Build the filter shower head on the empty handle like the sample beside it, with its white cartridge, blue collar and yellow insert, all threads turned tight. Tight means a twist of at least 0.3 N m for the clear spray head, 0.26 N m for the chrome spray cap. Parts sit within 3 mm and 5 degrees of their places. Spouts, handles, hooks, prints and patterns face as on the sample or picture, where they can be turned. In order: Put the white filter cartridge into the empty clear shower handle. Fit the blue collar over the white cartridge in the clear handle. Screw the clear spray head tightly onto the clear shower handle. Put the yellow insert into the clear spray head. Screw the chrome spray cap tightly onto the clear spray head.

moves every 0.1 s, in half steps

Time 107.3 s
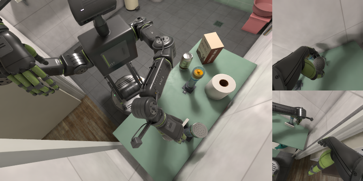C565 R419573302499600500552500414096t515488623i521606624m504606625r487607622l472604602e354578316 L513636263500600499410500544053t515487624i524420625m506419625r490458556l478459551e516603346

L542456574502464501500e537466532
L545462576502464501500e540470534
L547470577502462501500e538464540
L548476580502464501500e532452546
L549480581502464501500t501478497i499512499m501511498e527446554
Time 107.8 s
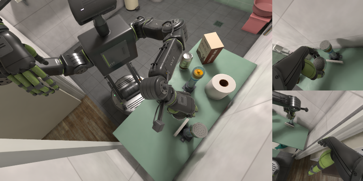C565 R419573302499600500552500414096t515488623i521606624m504606625r487607622l472604602e354578316 L525627282500600499401500511052t515487624i524420625m506420625r490457556l478459551e527593357

L549484581502464501500e520446557
L549488581502464501500e521454555
L549492581500462500500t501479497i498511499m500510498e518458556
L549494581500462500500t501481497i498510499e513460557
L548496583502464501500t501482497m499509498e517470554
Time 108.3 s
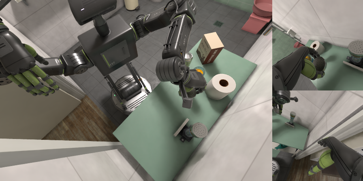C565 R419573302499600500552500414096t515488623i521606624m504606625r487607622l472604602e354579316 L539624304500600499403500476053t515488625i524420626m507420625r490457556l478459551e533580373

L548498583502464501500i499509499e526484551
L549498581502464501500e519482551
L549500578502466501500t501480497i499510499e517484550
L543500572501468498500e520492545
L536500561501472498500t501479497i499511499m500510498e522500536
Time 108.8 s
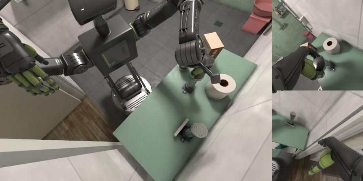C565 R419573303499600500552500414096t515488623i521606624m504606625r487607622l472604602e354579316 L551624325500600499416500446053t515488624i524420626m506420625r490457556l478459551e539576387

L528500548502478501500e517502528
L519500532502484501500
L513498521500490500500t500479497
L509498516500494500500
L507500514500494500500
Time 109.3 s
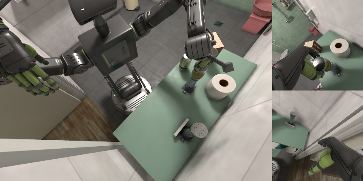C565 R419573303499600500552500414096t515488623i521606624m504606625r487607622l472604602e354579316 L557624333500600500424500435053t515488624i524420626m506420625r490457556l478459551e542576392

L506500509
L502498504t501480497i499510498m501509498
hold
hold
hold
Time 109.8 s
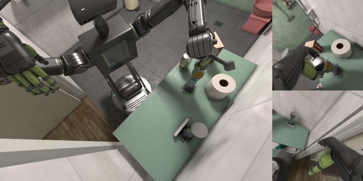C565 R419573303499600500552500414096t515488623i521606624m504606625r487607622l472604602e354579316 L557625334500600500425500434053t514488624i524420625m507419625r490457556l478459551e542577393

hold
L500500500t502479497m499510498
hold
hold
hold
L502506501
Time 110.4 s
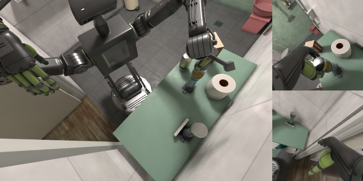C565 R419573303499600500552500414096t515488623i521606624m504606625r487607622l472604602e354579316 L557625334500600500425500434053t515488624i524420625m506420625r490457556l478459551e542577393

L502514501
L503520499
L504522498
L501520498
L500516500
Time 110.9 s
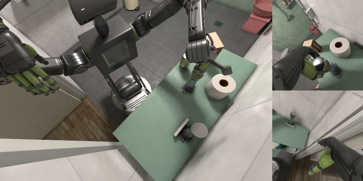C565 R419573303499600500552500414096t515488623i521606624m504606625r487607622l472604602e354579316 L558630333500600500425500434053t515488624i524420625m506420625r490457556l478459551e544578392

L502510501
L502506501
L499504502
hold
hold
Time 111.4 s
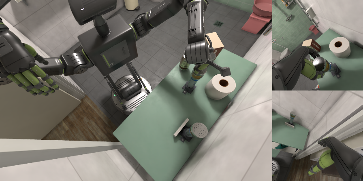C565 R418573303499600500552500414096t515488623i521606624m504606625r487607622l472604602e354579316 L558631333500600500425500434053t515488624i524420625m506420625r490457556l478459551e544579392

hold
L502504501500506500500
L500504500500516500500
L500504500500536500500
L500504500500558500500e514498541
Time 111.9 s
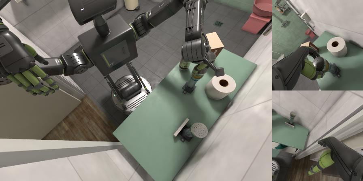C565 R418573303499600500552500414096t515488623i521606624m504606625r487607622l472604602e354579316 L558631333501600500414500449053t515488624i524420625m506420625r490457556l478459551e545579394

L500504500499578502500
L500502500499592502500
L500502500500598500500e536528579
L498504499500600500500e543548579
L498504499500600500500
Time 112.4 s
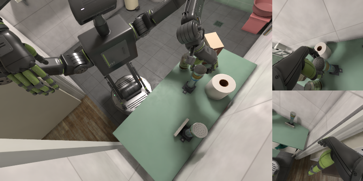C565 R419573303499600500552500414096t515488623i521606624m504606625r487607622l472604602e354579316 L557632332500600500405500531053t515488624i524420625m506420625r490457556l478459551e554585413

L500502500500600500500
L500502500498600499500
L500504500498600499500
L499502502498598499500
L500502500500598500500
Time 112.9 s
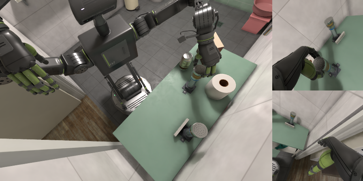C565 R419572303499600500552500414096t515488623i521606624m504606625r487607622l472604602e354579316 L557632333500600500465500594053t515488624i524420625m506420625r490457556l478459551e562602428

L500504500500598500500
L500504500498598499500e509522494
L500502500498600499500t500478497i499511499m501510498
L500502500500598500500
L498504499500584500500
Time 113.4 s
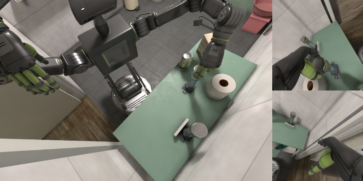C565 R419572303499600500552500414096t515488623i521606624m504606625r487607622l472604602e354579316 L557632333500600500551500586053t515488624i524420625m507420625r490457556l478459551e565608423

L498504499499564502500
L499504502499538502500
hold
L500502500
Lt501479497i499510499
Lt501484499i499508500m500507499
Lt500495500i500503500m500502500
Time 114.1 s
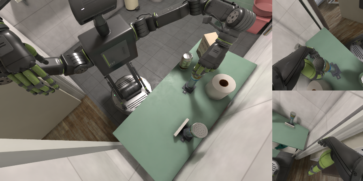C565 R419572303499600500552500414096t515488623i521606624m504606625r487607622l472604602e354579316 L557632333500600499569501572053t515488625i524420625m507420625r490457556l478459551e565608418

Lt500501500i500499500m500499500
L498504499501498498500t500503500i500497500m500497500
L498504499501494498500t500504500i500495500m500495500
L500500500500478500500t500505500i500493500m500494500r500502504l500500503e497496522
L499496502499456502500t500503500i500495500m500496500l500501503
L499494502500430500500r500502507l501502506
